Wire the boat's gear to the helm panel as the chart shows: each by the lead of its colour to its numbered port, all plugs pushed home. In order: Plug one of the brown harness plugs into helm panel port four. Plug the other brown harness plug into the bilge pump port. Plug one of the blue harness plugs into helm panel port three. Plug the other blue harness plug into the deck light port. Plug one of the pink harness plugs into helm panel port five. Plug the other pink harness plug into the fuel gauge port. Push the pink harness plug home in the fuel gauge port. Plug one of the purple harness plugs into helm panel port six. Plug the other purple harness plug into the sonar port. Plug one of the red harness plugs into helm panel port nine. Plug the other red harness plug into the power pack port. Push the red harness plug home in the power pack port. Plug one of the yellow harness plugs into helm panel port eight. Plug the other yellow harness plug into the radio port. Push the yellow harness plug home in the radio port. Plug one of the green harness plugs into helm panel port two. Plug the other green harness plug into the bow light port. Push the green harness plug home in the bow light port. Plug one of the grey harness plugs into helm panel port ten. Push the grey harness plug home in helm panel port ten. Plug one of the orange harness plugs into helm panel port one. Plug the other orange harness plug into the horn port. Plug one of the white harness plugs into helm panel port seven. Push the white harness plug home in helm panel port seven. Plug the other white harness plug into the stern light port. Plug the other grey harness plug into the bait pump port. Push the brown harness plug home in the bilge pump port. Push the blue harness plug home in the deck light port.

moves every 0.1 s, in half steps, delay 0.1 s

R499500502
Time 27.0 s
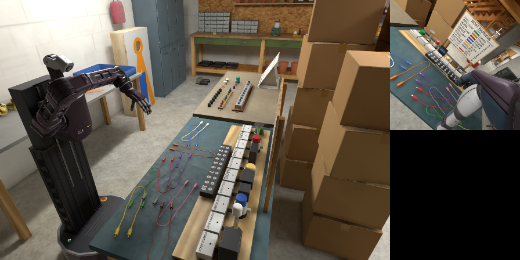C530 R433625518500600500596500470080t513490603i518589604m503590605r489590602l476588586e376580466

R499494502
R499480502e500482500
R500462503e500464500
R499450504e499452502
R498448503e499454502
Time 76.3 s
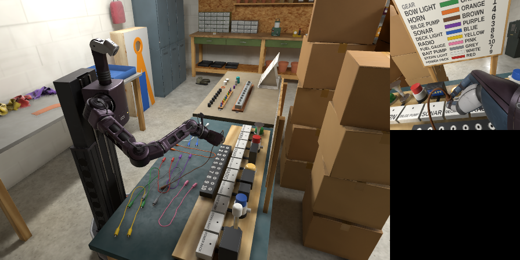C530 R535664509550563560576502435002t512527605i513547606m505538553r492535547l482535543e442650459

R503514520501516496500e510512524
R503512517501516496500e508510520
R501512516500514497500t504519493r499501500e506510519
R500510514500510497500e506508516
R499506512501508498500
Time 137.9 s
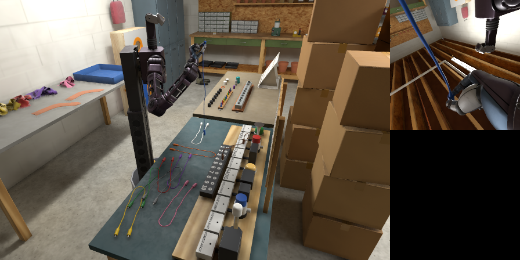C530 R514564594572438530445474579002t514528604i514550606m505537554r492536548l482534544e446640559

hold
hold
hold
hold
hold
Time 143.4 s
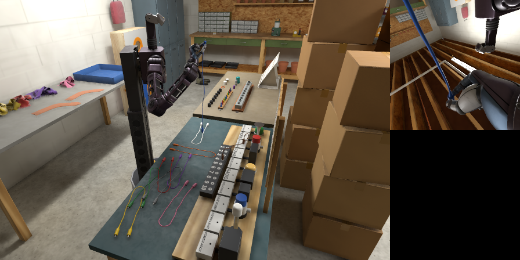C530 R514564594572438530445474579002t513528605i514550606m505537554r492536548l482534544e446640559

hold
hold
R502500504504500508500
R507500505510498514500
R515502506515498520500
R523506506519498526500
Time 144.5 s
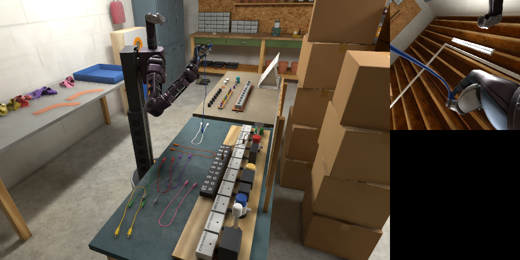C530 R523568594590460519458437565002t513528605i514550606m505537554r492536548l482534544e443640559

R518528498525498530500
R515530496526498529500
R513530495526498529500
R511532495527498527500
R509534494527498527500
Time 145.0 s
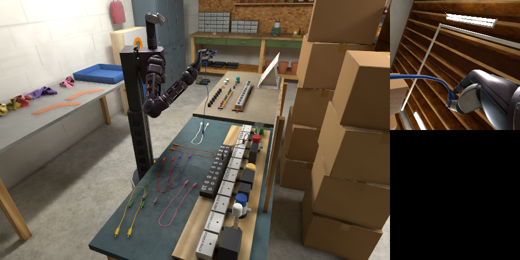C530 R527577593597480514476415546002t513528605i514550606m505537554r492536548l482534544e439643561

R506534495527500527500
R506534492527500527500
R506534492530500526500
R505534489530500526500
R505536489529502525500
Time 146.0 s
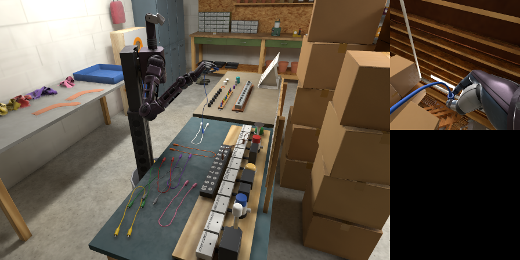C530 R529596585598518512519402494002t513528605i514550606m505537554r492536548l482534544e431652569

R505536479531508522500
R505536479531508522500
R506536477532508520500
R505534476532510520500
R506536475532512520500
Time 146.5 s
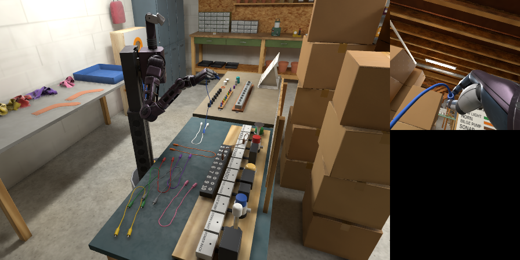C530 R531606579594532512535413465002t513528605i514550606m505537554r492536548l482534544e432657574

R506536475532514520500t501510497i501490497
R504538473532514518500t501509497i501491497m500500499
R504538473532516518500t501510497i501490497
R505540472532518518500t501509497i501491497e514512518
R506540470532518518500t501510497i501490497
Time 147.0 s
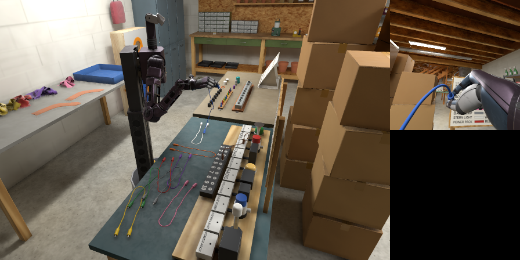C530 R532617572589544511540433437002t513528604i513550606m505537553r492536548l482534544e435661579

R506542470530520516500t502511496i502488496l500501499
R504542471528522515500t501509497i501491497
R505544472528522513500t501511497i502489497
R505544469528524513500t501512496i502488496r500500499
R506546467528526513500t501511497i502489497
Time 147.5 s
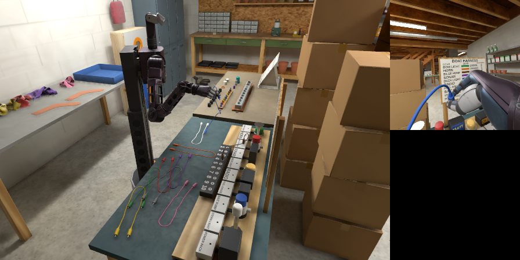C530 R533628563585552508533458416002t513528604i513550606m505537553r492536548l482535543e441665585

R507548466525528513500t502512496i502488495m500501499
R507550466525528513500t502514496i502486495
R506552465525530510500t502516495i502485494
R506552465523532509500t502517494i502483494e529508525
R507554463520532510500t502518493i503482493e530508524
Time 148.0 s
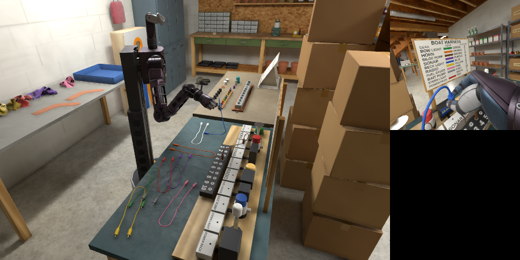C530 R534641553581559499513481403002t513529605i513550606m505538553r492536547l482535543e449668592

R506556460519534508500e531506525
R507560459517536507500
R507562459515536506500
R507566456513536506500
R506572453511538505500
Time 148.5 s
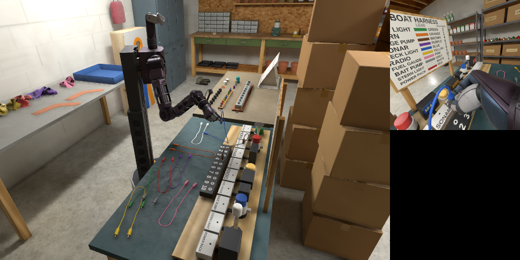C530 R536658542575565485484496401002t513529604i513550606m505538552r492536547l482535543e457669599

R509576453509540504500e538496519
R511582454507540505500
R512584455503538502500
R512580459502528501500
R510574468500518500500
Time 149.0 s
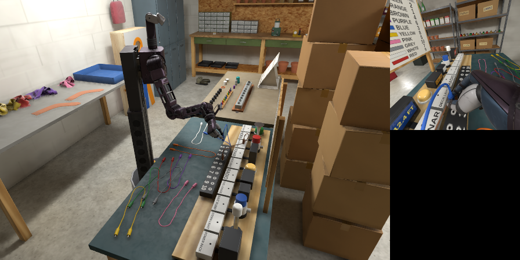C530 R538679529565568467454501411002t513529604i513550606m505538552r492536547l482535543e467668604

R506556475
R504540483
R501522491
R500510497t502512496i502487495
R500502500t501508498i501491497
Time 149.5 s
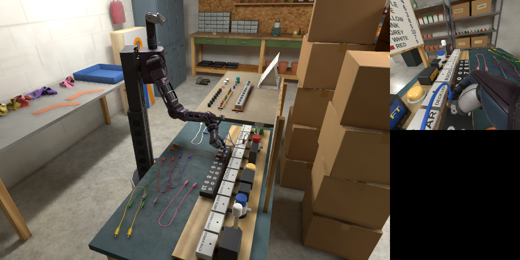C530 R540689525564568464451501413002t513529604i513550606m505538552r492536547l482535543e469667602

Rm500499501
Rl500500501
Rr500500501
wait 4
R497498500
hold
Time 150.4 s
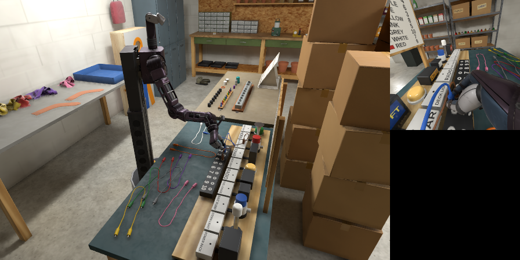C530 R540689525564568464451500413002t513528605i513550606m506537553r492536548l482535544e469667602

hold
R498498503
hold
hold
R500504503499500502500
R500510503498500506500
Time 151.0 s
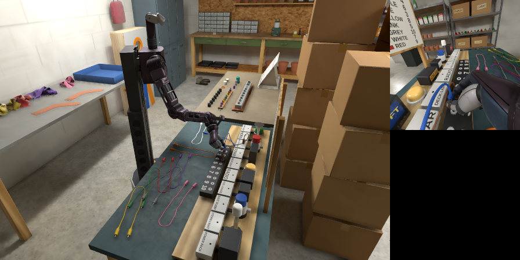C530 R539689525564568464451500413002t513528605i513550606m506537553r492536548l482535544e469667602

R500512503
R499512502
R498512503
R498510503
R499508502
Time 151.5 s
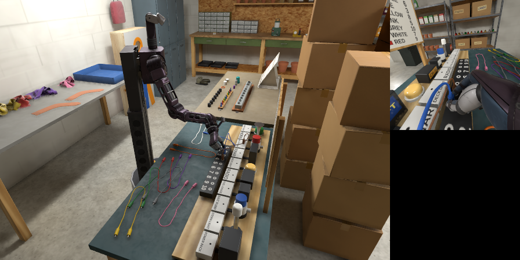C530 R539692525562569464451499413002t513528605i513550606m506537553r492536548l482535544e469667603

R499508502
hold
hold
Rt501511496i502489496
Rt501513496i502488496r500500499
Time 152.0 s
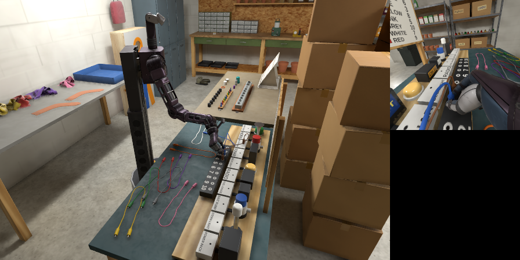C530 R539693525562569463451498413002t513528605i513550606m506537553r492536548l482535544e469667603

R500502503t502516494i503484494
R500506503t502523490i504477490
R502510501t503526488i505474488l500500499
R503514502
R502516504t502524489m500501499
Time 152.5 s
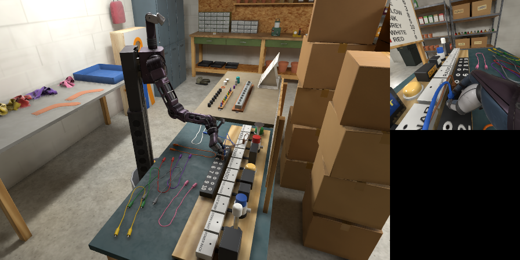C530 R539694525562569463451498413001t514530604i513550606m506537553r492536547l481535543e469666603

R502518504i505473487
R502520504
R504520505
hold
R502514504
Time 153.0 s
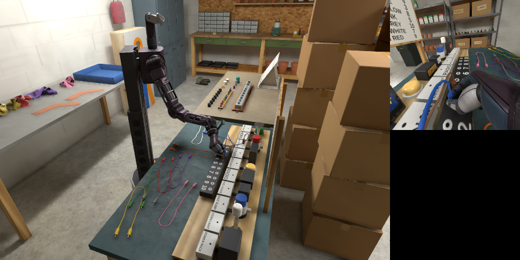C530 R539696525562569463450498413001t514530604i514550606m506538553r492536547l481535543e470666603

hold
hold
R500504503t500518493i503479491
R499498502t500506498i501493498
R499498502t500499500i500501500
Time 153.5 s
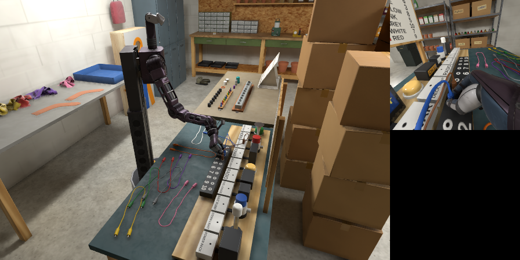C530 R539695525562569463451498413002t514530604i513550606m506538553r492536547l481535543e469667603

Rt501497500i501503500e496500495
Rt501496500i500505500
Rt500490500i500510499m500499504r500500501l501498502
Rt499492500i499507499m500500505r500498505l500499502
Rt498495500i499503499m500500505r500499504l501499505
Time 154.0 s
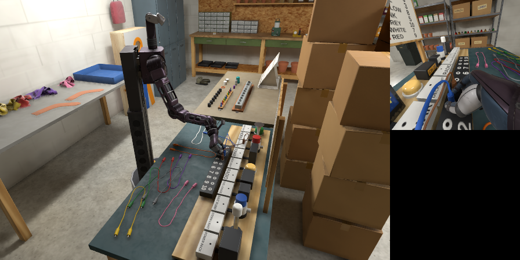C530 R539696525562569464451499413015t514521604i514560606m506537556r492535549l482534544e469667602

R498494503t498497500i499501500m500500505l500499503
R487484508t499498500m500499504r500500502l500500502
R475470514m500499504l500500501
R465456522m500500501r500500502l500500501
R459448527m500500501l500500501
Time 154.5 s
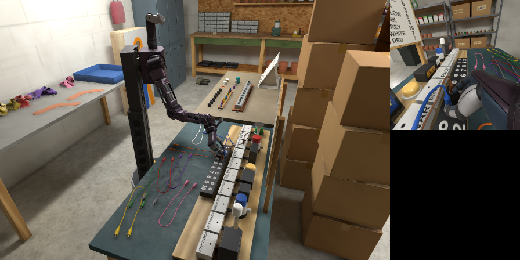C530 R535690528562569464451499413018t513518604i513561606m506537562r492534553l482533548e465669605

R450448526r500500502l500500501
R444450524l500500501e456516513
R438450525r500499502l501499502e453514511
R441454524e459512510
R462470515e475506507
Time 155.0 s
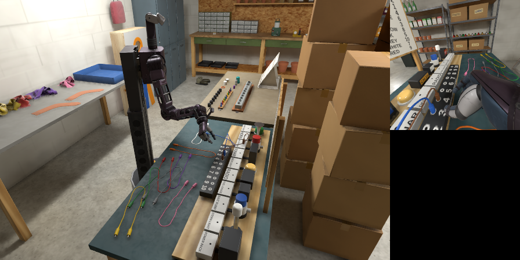C530 R521677534562569464451499413018t513518604i513561606m506537562r492533556l482532550e454673609

R487488508e492502501
R499498502
hold
hold
hold
B498498503
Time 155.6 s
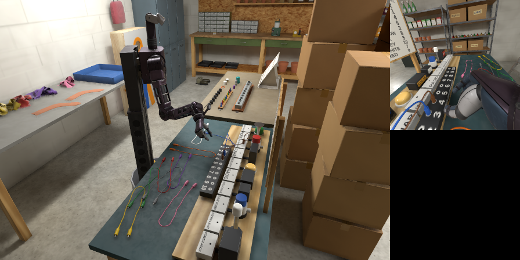C530 R519676534562569464451499413018t513518604i513561606m506537562r492533556l482532550e453673609

B493491513
B486481528
B478471543
B472463555
B467455566
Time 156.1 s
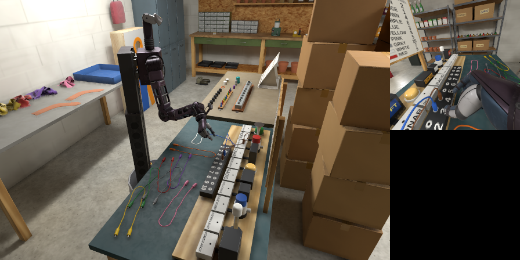C530 R526676535566569471460498408018t513518604i513561606m506537562r492533556l482532550e452673602

B464450573
B462447577
B462447578
B463448576
B467453568
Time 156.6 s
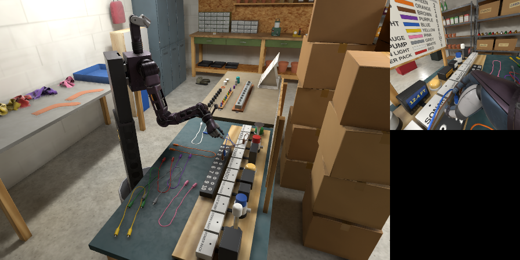C530 R541676539571569489486499401018t513518604i513561606m506537562r492533556l482532550e452673584

B470459560
B475467549
B482477535
B490487521
hold
